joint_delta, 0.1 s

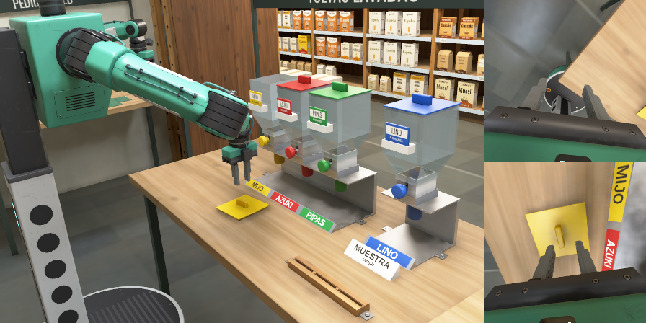R joints 54 56 -85 111 62 -74 141, 475 -283 104, 0 0 -100, 99 11 0, 35. L joints 72 77 -69 129 89 -96 -101, 424 360 361, 0 1 -100, 46 -89 -1, 60. Torso joints 741. Base. Camera -245 -1495 710, 48 80 -36, 84 -54 -8

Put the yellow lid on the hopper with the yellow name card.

R471499491481476531492500 B500500500
